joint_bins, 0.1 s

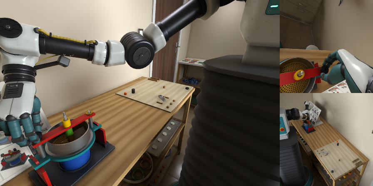R joints 45 23 56 52 -94 -74, 566 -337 179, 0 0 -100, 39 92 0, 22, tips 15 27 125, 24 64 125, 6 64 126, -10 40 63, -21 39 57. Torso joints 455. Base. Camera 535 42 425, -59 -69 -41, -76 65 2

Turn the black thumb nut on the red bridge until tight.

115 129 149 122 140 160 19 128 128 128 128 128 128 128 128 128 128 128 127 128 128 128 128 128 128 128
